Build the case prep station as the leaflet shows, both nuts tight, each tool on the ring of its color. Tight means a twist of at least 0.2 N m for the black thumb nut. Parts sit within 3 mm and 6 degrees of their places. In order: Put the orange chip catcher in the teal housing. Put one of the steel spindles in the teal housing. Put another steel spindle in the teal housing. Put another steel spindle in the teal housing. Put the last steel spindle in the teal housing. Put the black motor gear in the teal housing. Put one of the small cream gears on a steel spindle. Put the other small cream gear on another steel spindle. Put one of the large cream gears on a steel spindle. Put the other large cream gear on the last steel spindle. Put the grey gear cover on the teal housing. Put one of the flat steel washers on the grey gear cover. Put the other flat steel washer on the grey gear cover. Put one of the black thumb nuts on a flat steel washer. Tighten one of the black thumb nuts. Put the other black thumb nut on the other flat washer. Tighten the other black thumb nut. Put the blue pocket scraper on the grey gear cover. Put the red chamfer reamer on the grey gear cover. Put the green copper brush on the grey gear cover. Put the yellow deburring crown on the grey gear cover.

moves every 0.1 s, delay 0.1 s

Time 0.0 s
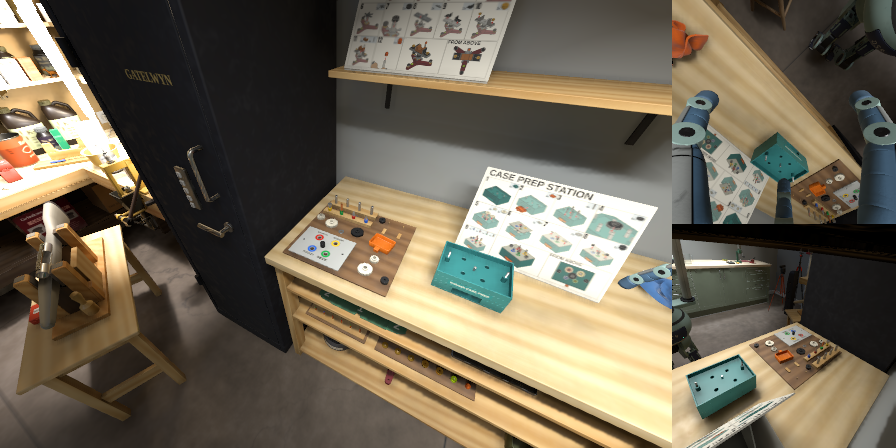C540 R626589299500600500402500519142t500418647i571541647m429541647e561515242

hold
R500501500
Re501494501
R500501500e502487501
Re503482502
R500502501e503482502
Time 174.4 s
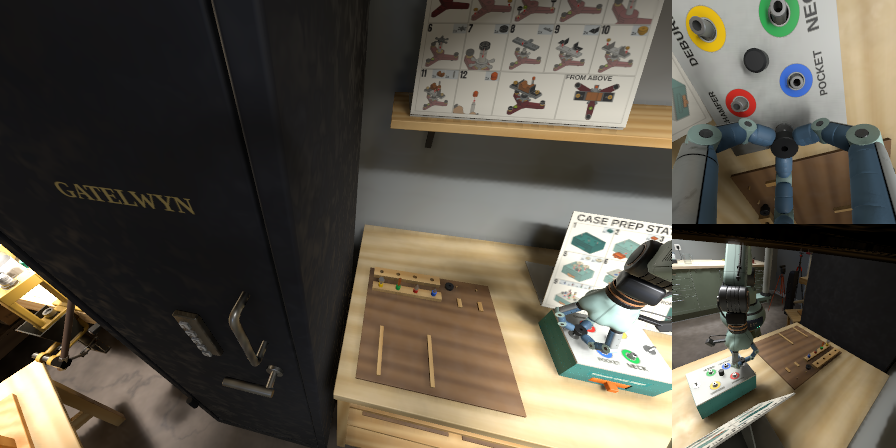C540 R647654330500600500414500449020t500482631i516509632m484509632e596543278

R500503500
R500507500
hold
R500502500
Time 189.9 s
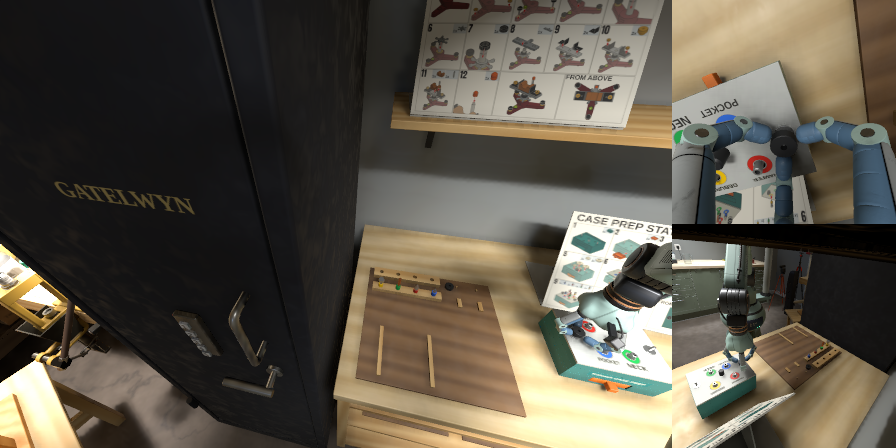C540 R647656330500600500446500584029t500478632i520511632m480511633e597544279

R500500500499445500500
R500500500500445500500
R500500500501445500500
R500500500500445500500
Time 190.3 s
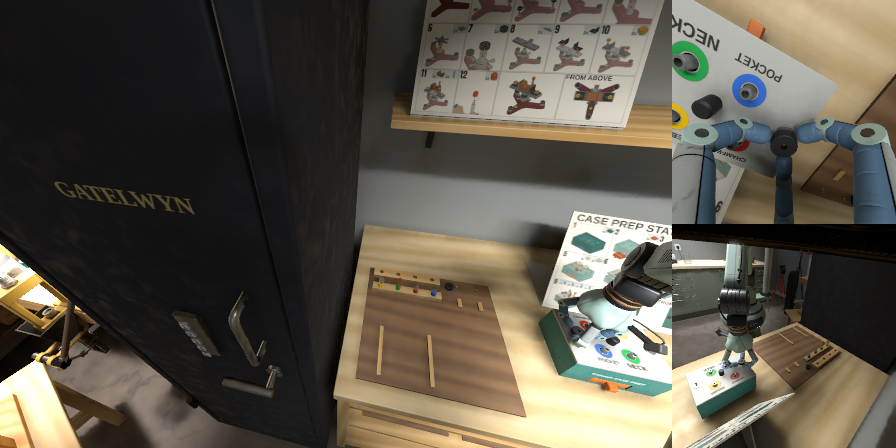C540 R647656330500600500400500507029t500478632i520511632m480511633e597544279

R500500500500448500500
R500500500500467500500
hold
hold
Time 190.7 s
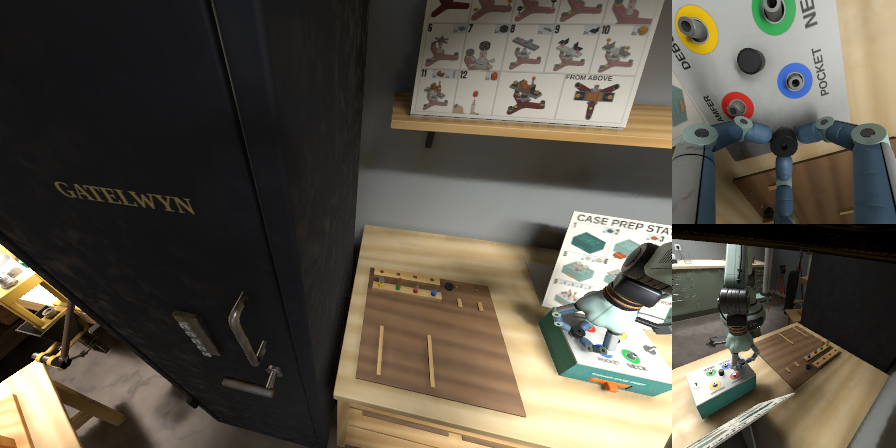C540 R647656330500600500413500450029t500478632i520511632m480511633e597544279

hold
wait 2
R500501500
hold
hold
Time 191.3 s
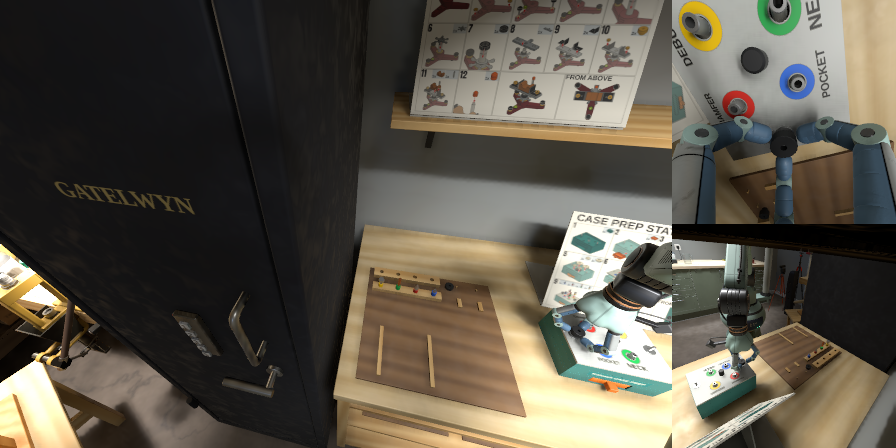C540 R647656330500600500414500449029t500478632i520511632m480511633e597544279

hold
Rt500505500i496498500m504498500
hold
Ri496498500m504498500
Rt500498500i500500501m502499500
Rt500501499i497498498m503498498
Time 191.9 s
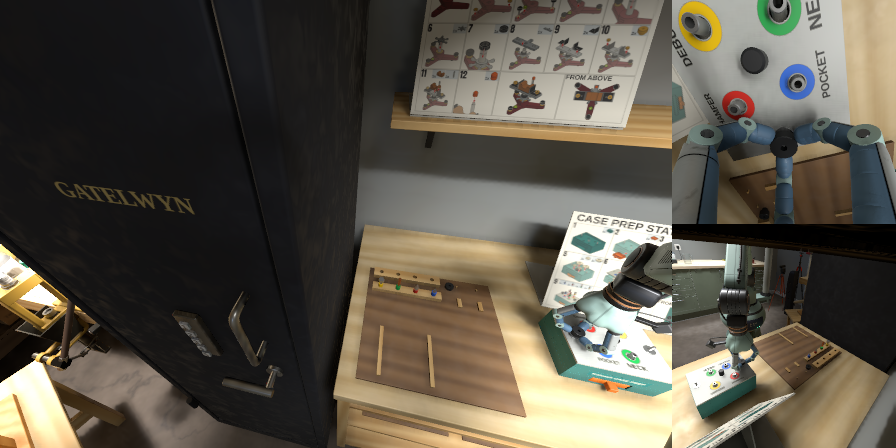C540 R647656330500600500414500449023t500480633i517510633m483510633e597544279

Rt500504497i493496495m507496495
Rt500506497i492495495m508495495
Rt500504498i494497496m506497496
R500499500500512500500i495497497
R500499500500534500500m505497497
R500500500500550500500
